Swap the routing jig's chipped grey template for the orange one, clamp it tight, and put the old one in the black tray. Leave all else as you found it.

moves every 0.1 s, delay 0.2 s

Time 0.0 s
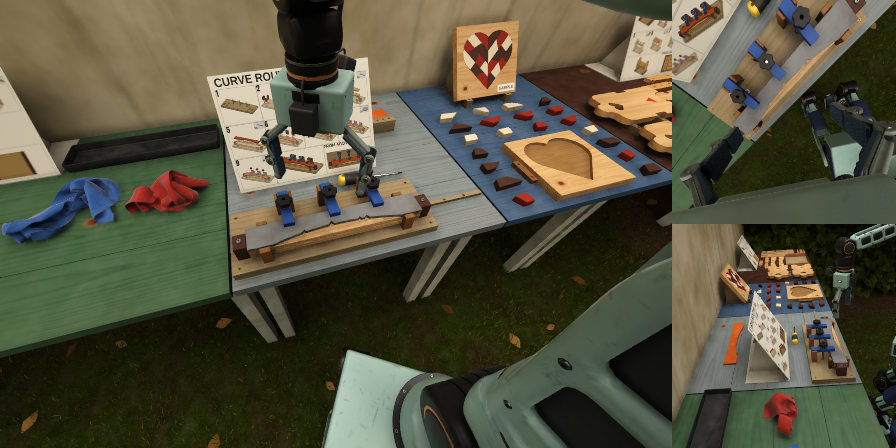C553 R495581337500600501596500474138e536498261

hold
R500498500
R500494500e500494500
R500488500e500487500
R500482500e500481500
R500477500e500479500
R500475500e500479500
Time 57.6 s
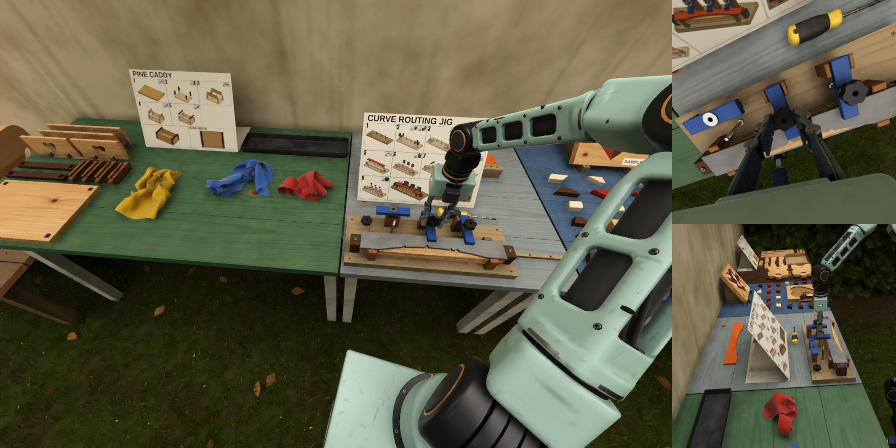C553 R575652372501600500600499490035e589532302

R499500501500441500500e518515496
R499500501500442500500
R499500501500441500500
R499500501500441500500e516516496
R499500501500442500500
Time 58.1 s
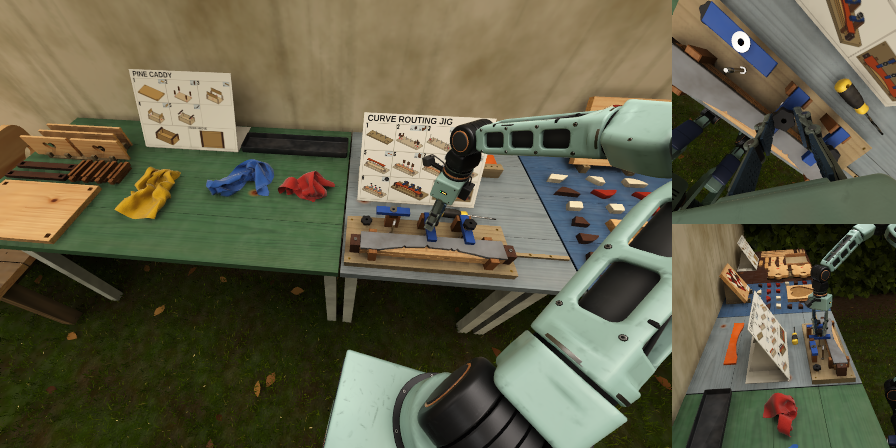C553 R575652372501600500542499591035e600541300

R499500500500442501500
R498500500500441501500e513517497
R498500500500441500500
R499500500500442500500e511516498
R499500500500446500500
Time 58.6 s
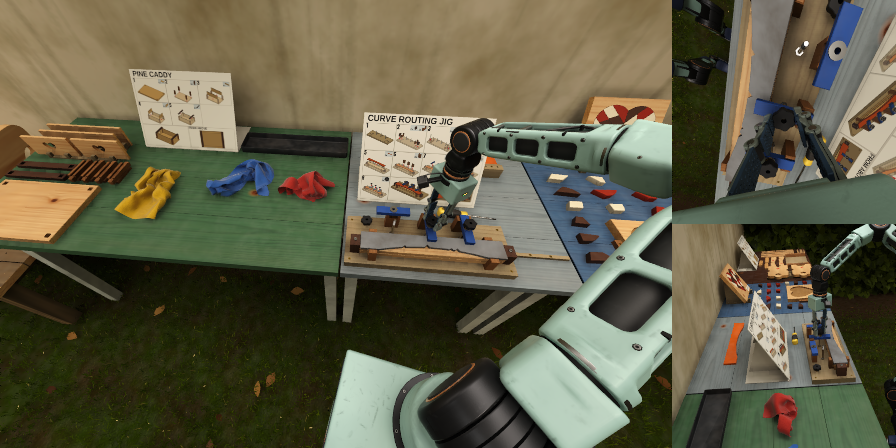C553 R575652372501600500446501584035e606548298

R499500499500466500500
R499500499500488500500
hold
hold
R499500499500506500511
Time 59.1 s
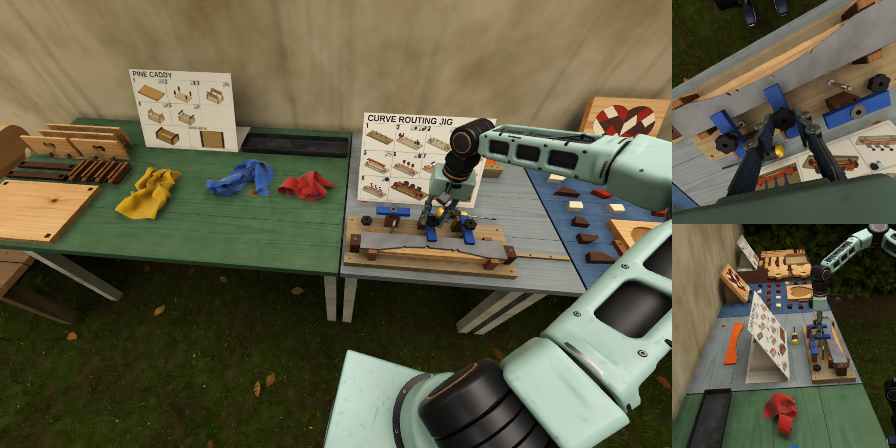C553 R575652372501600500403501525035e610553298

R499500499500516500500
R499500500500534501500e496494501
R501500500500550500500
R501500500500557500500e491487502
R499499500500558500500
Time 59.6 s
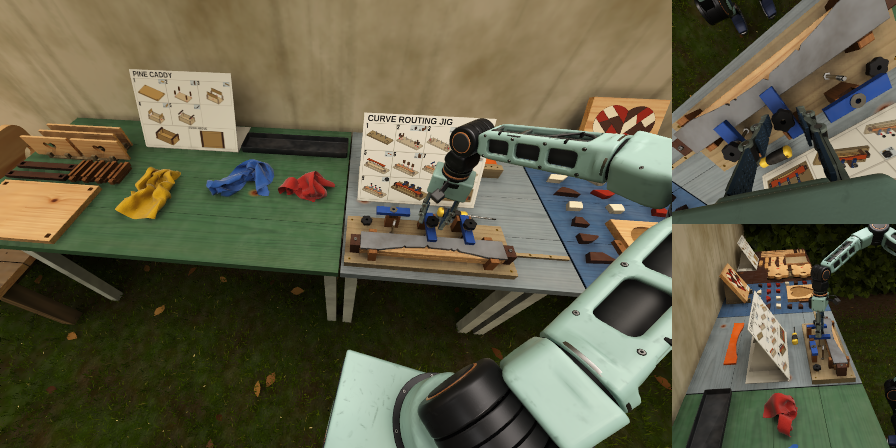C553 R575652372501600501413500550046e609551298

R500500500500559501500
R500500500500558501500e488485502
R500500500500558500500
R500499500500558500500e486486504
R500499500500558500500
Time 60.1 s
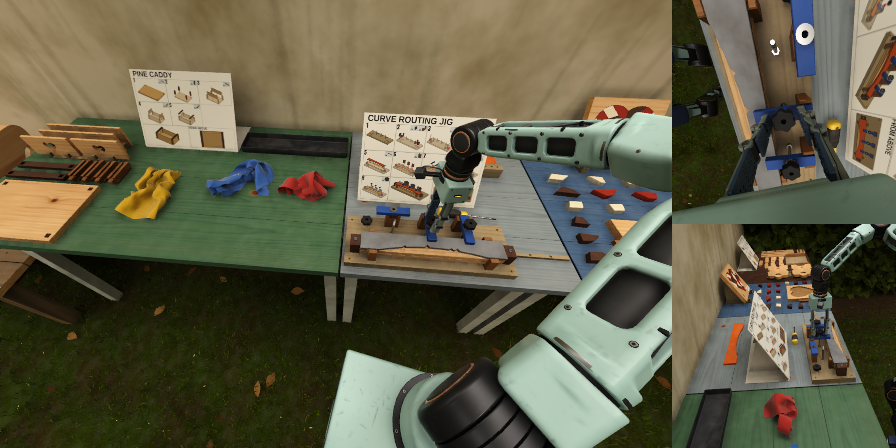C553 R575652372501600501517499599046e601541299

R501500500500559501500
R500500500500559501500e484487504
R500500500499558500500
R500500500499558500500
R500499500500559500500e482489504
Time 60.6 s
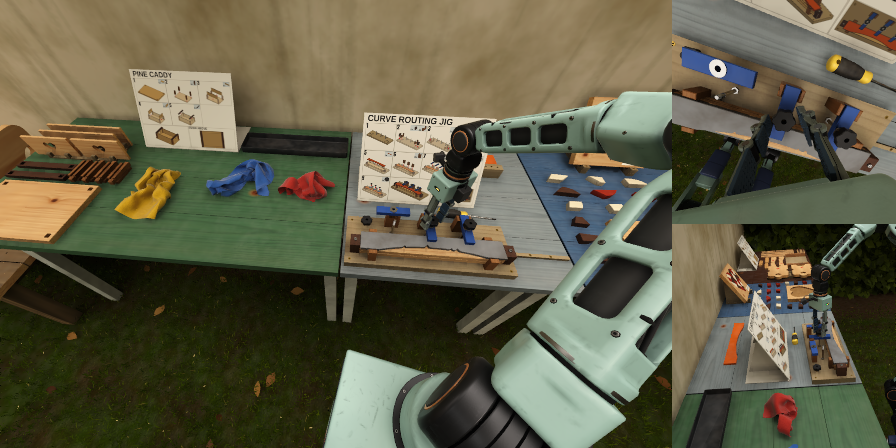C553 R575652372501600501596499528046e592534302

R500499500500558500500
R500500500500558500500
R500500501500559500500e482491505
R500500500500559500500
R500500499500558500500
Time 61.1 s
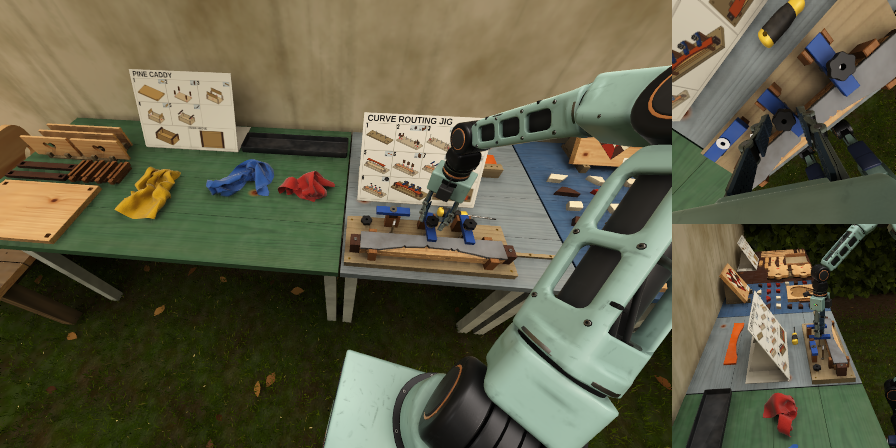C553 R575652372501600500567500426046e581528304

R499500500500558500500e481493504
R500500500500558500500
R501500500500558500500
R500499500500558500500e482496504
R500500500500555500500
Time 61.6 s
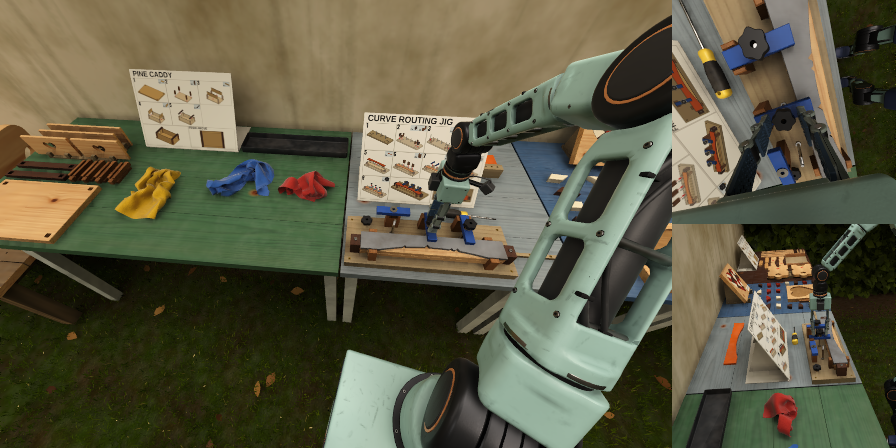C553 R575652372501600500473501404046e573525306

R500500500500534500500
hold
R500500500500501499500
hold
hold
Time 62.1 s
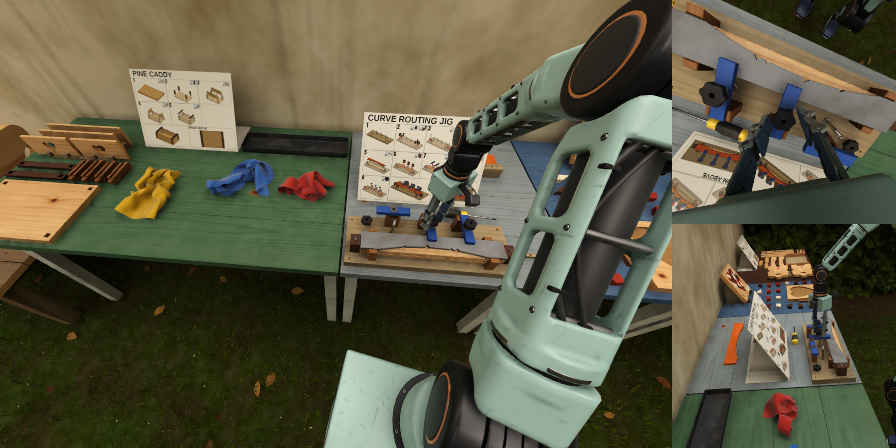C553 R575651373500600501415501448046e566523308

R500500500500494500478
R500500500500484500500
R500500500500466500500e514502497
R500500500500450500500
R500500500500443500500
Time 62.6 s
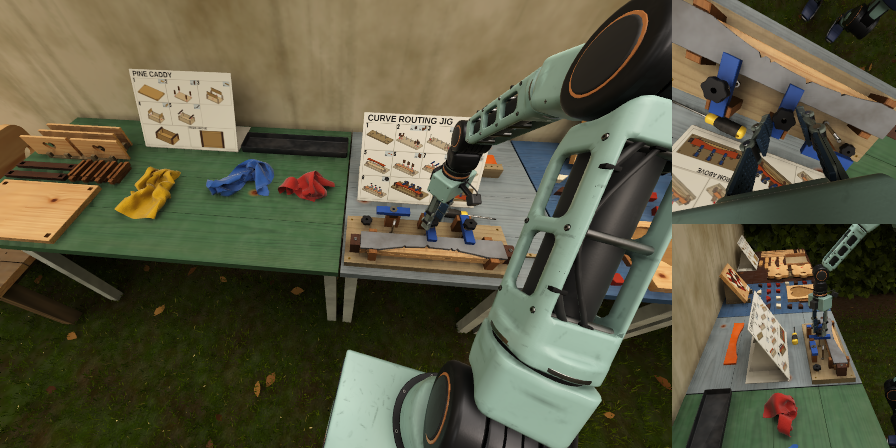C553 R575651373501600501426501433036e568523307

R500500500500442500500
R500500500500442500500e522507495
R501500500500442500500
R501500501500442500500
R500500501500441500500
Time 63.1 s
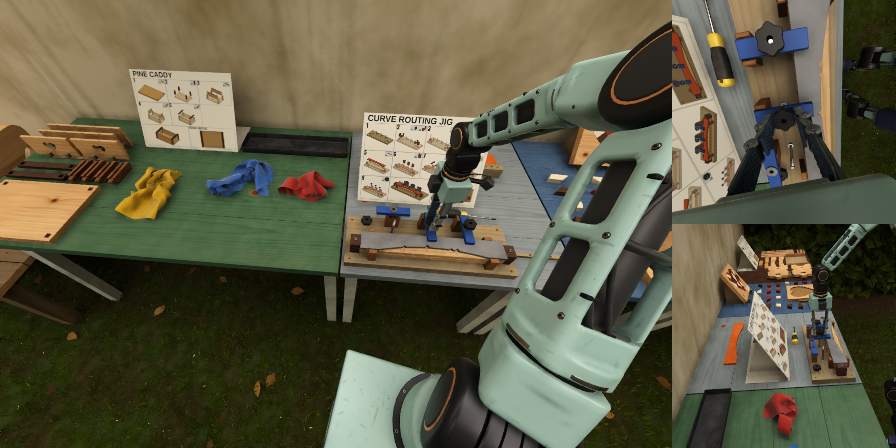C553 R575652372501600501524501403035e579526304

R500500501500442500500e521512496
R500500501500442500500
R500500501500442500500
R500500501500441500500e519513497
R500500501500441499500
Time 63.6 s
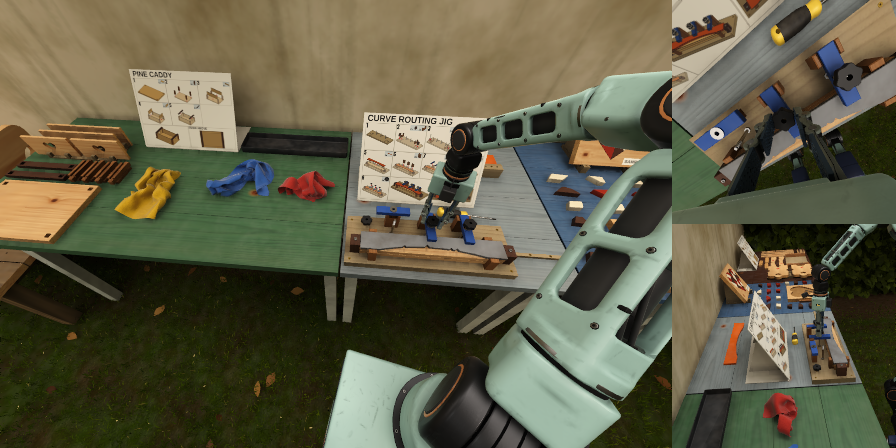C553 R575652372501600501598499479035e589531302

R499500501500442499500e518515497
R499500501500442499500
R499500501501441500500
R499500501501441500500
R499500501501441500500e515516497
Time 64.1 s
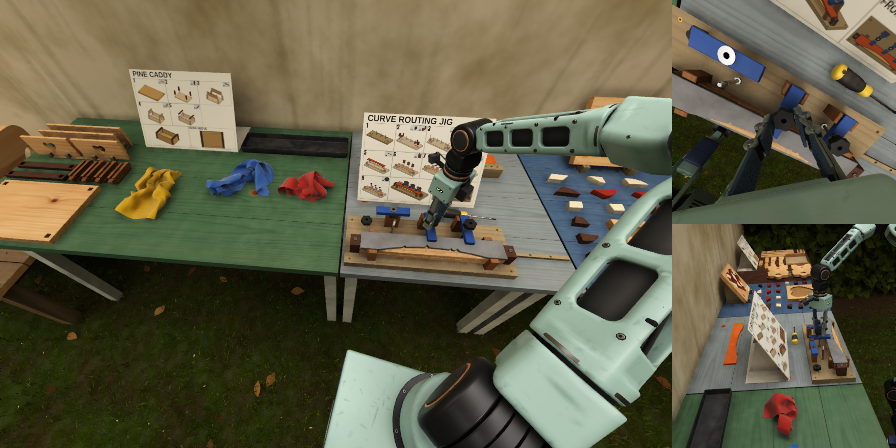C553 R575652372501600500570499571035e598538300

R499500501501442500500
R499500500501442500500e513516497
R499500500501442500500
R499500500501441500500e512516497
R499500500500441500500
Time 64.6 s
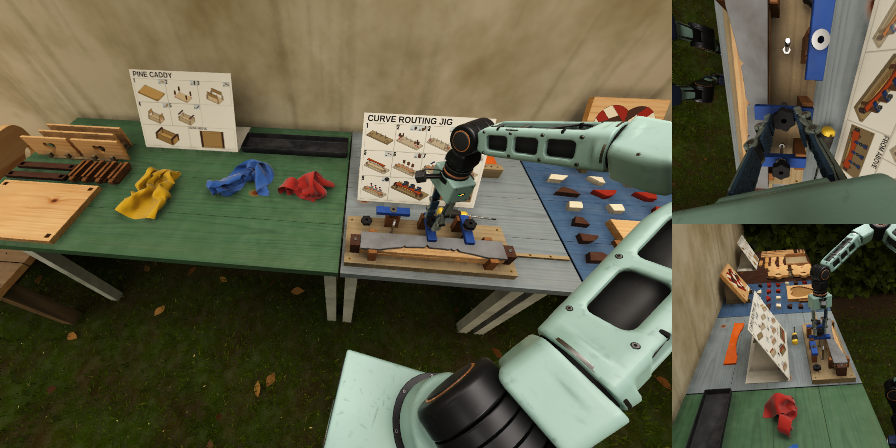C553 R575652372501600500466501594035e605546299

R499500500500446501500
R499500500500467501500e507510497
R499500500500488500500
hold
hold
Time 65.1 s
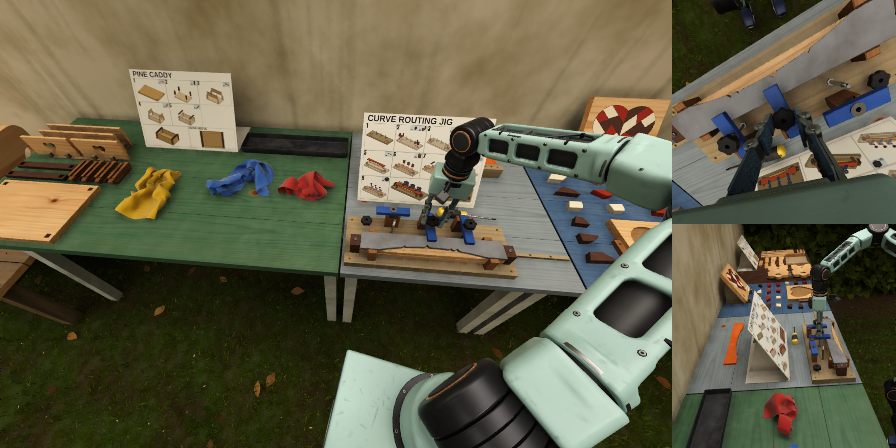C553 R575652372502600500403501525035e610554298

R499500500500507501511
R499500500500516501500
R499500499500533500500
R501500499500550500500e493488501
R501500500500557500500
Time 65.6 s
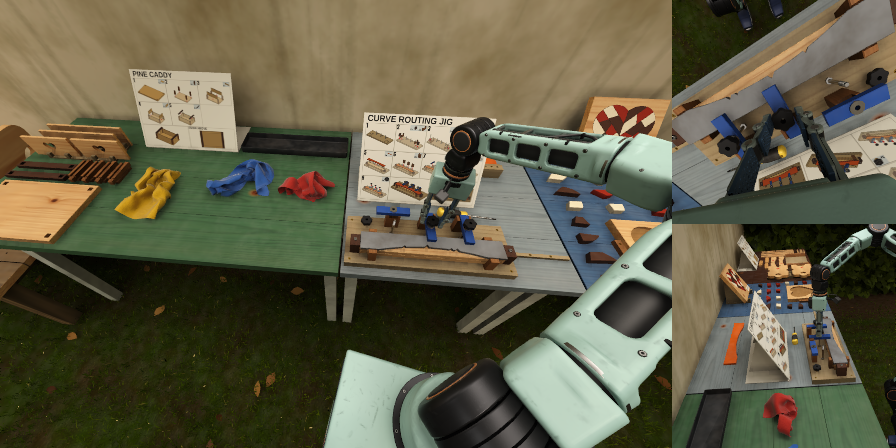C553 R574652372501600500406501535044e609553298

R501500500500558500500e490486502
R500500500500559500500
R500500500500559500500
R500500500500558500500e487485503
R500500500500559500500
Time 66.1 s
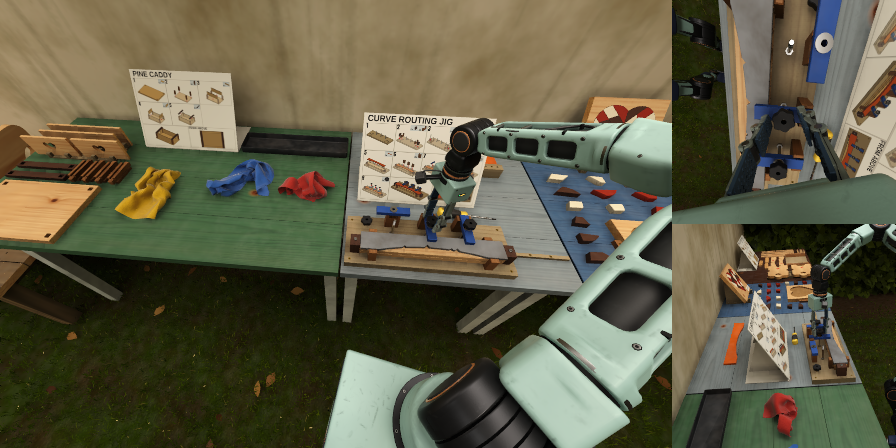C553 R575652372501600500495500600046e602543299

R500500500500559501500
R499499500500559500500e485486503
R500499500500557500500
R501500500500558500500
R500500500500558500500e483488504
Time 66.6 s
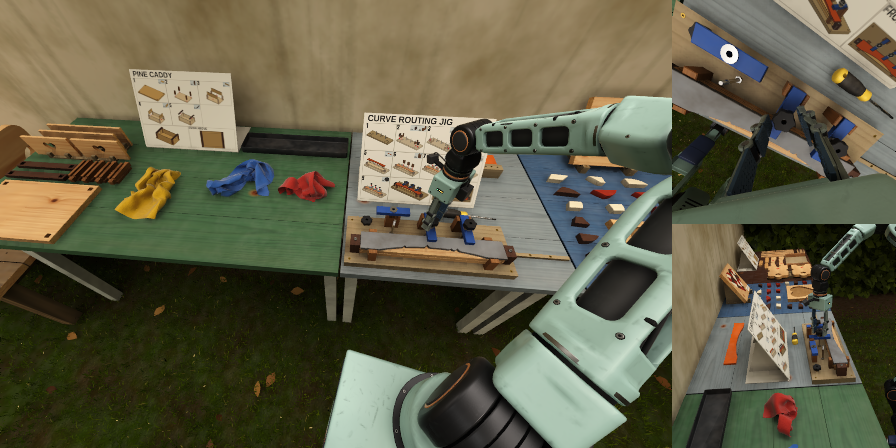C553 R575652372501600500588499548046e594535301

R499500500500559500500
R500500500500558501500
R500500500500558500500
R500500500500558500500e482491504
R500499500500558500500
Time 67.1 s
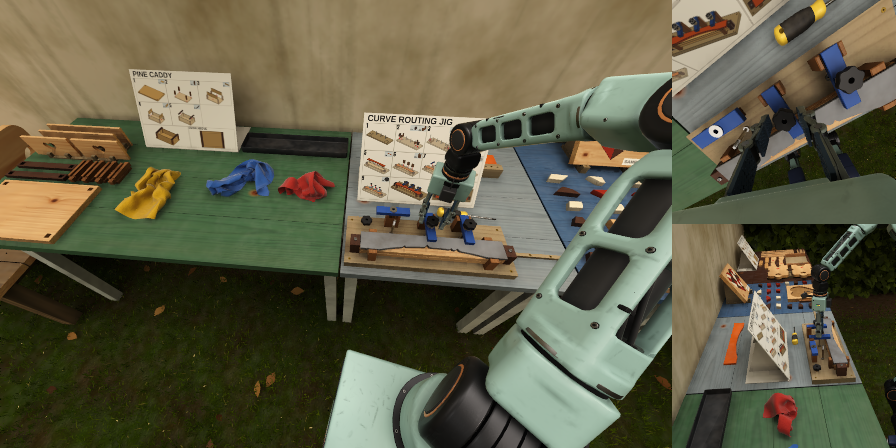C553 R575652372501600501582500443046e583529304

R501500500500558500500
R500500501500558500500e482494504
R500500500500558500500
R501499500500559500500
R499499500500559500500e482495505
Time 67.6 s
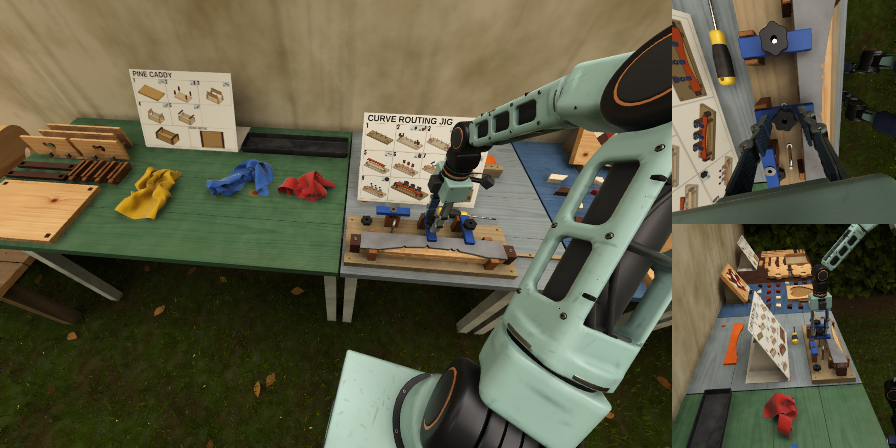C553 R575651373501600500485500401046e573525306

R499500500500554500500
R500500500500533500500
R500500500
R501500500500501500500
hold
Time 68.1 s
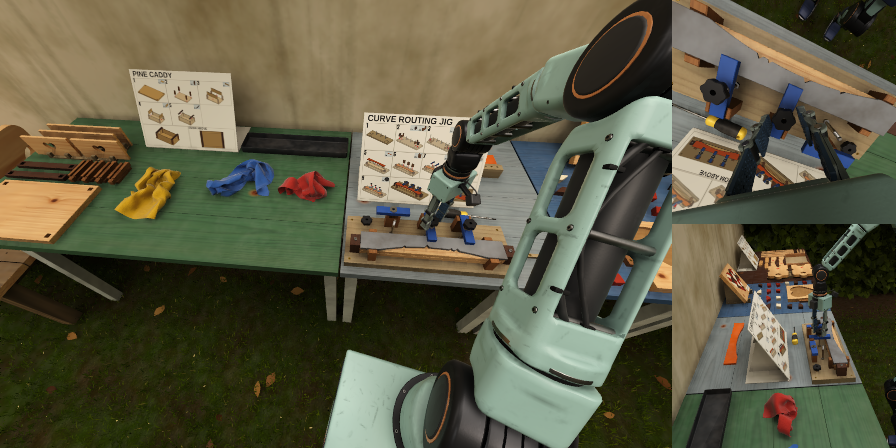C553 R575651373500600501415501448046e567523308

R500500500500499500478
R500500500500493500500
R500500500500485500500
R500501500500467499500
R500501500500450499500e517504495
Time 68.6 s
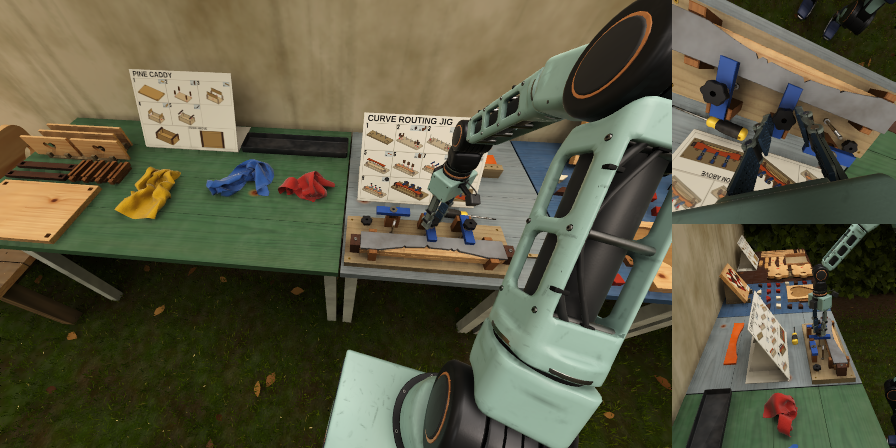C553 R575651373500600501419501442036e567523308

R500500500500443500500
R501500500500442500500
R501500500500441500500
R501500500500441500500e522507495
R501500501500441500500
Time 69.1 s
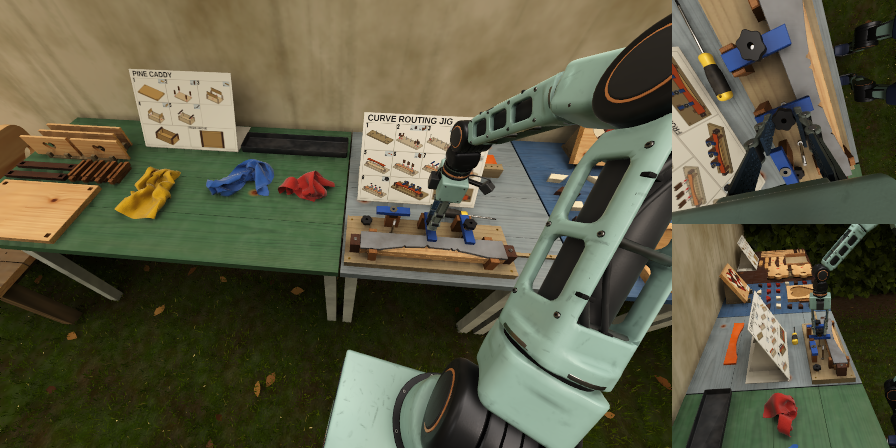C553 R575651372501600500502500400035e577525305

R501500501500441500500
R500500501500442500500
R500501501500442500500e521512495
R500501501500441500500
R500501501500441500500
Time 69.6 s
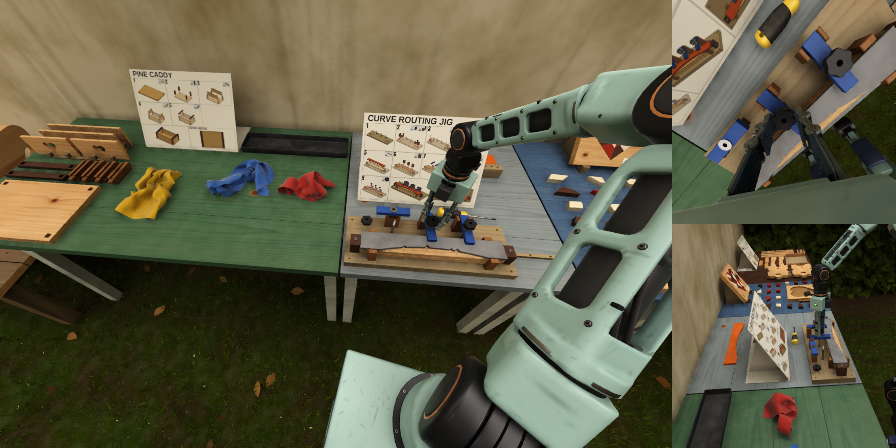C553 R575651372501600501591499458035e588530302

R500501501500442500500e519514496
R499501501500441500500
R499501501500442500500e517516497
R499500501500441500500
R499500501500441500500
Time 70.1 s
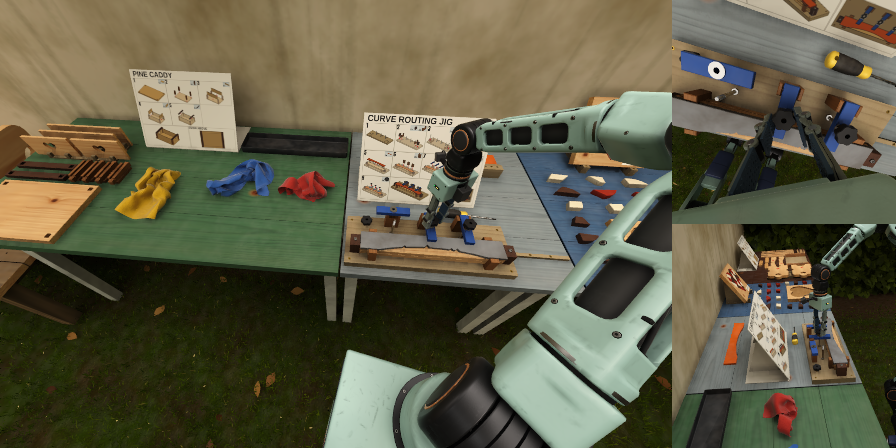C553 R575651372501600500584499554035e596536300

R499500501501442500500e516516497
R499500501501442500500
R498500501500441500500
R498500500500442500500e512517497
R499501500501442500500
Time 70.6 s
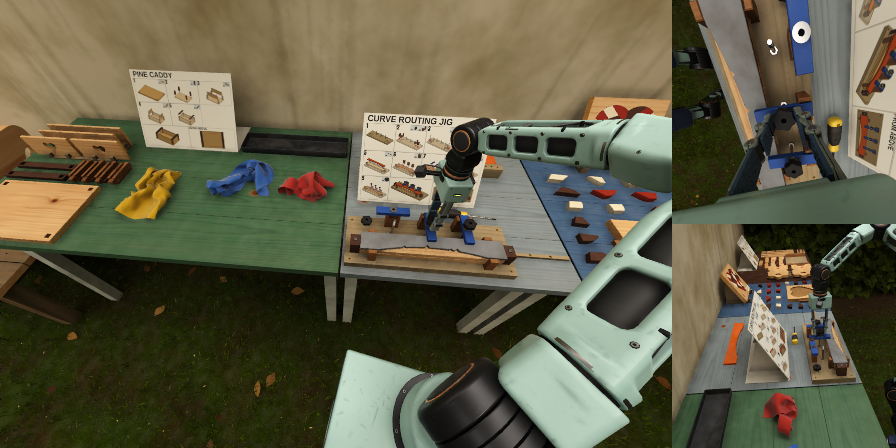C553 R575652372501600500476500597035e605546299

R499500500500441500500
R499500500500445500500e510515498
R499500500500467501500
R499501499500488501500
R499501499500498500500
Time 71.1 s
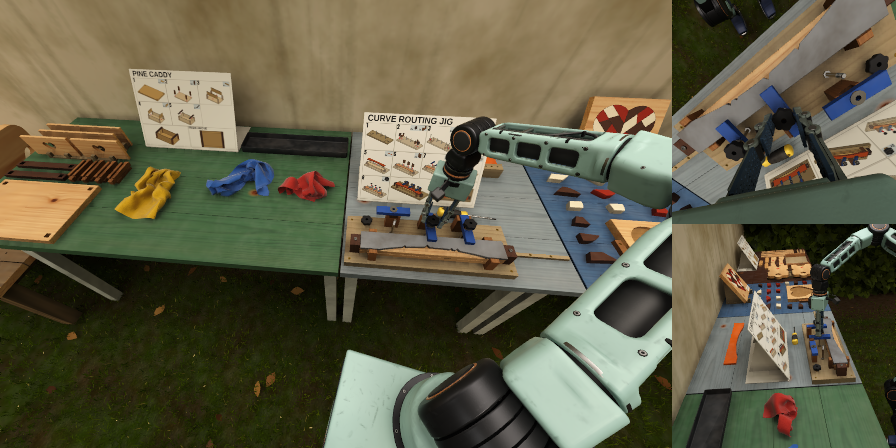C553 R575652372501600500406501535035e610553297

hold
R499501499500501501511
R499501499500506500500
R500500500500515500500
R500499500500533500500
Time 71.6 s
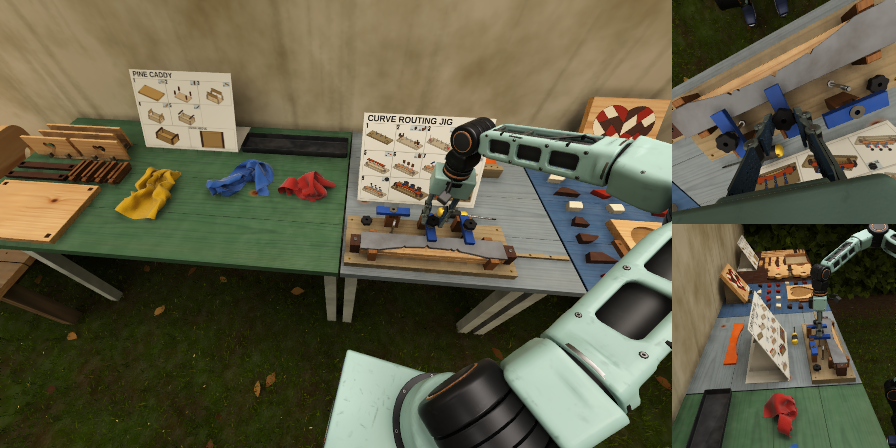C553 R575652372501600500403501525038e611554297

R500500500500550500500e493489502
R500500500500557500500
R501500500500559501500
R500499500500559501500e489485502
R500500500500559500500
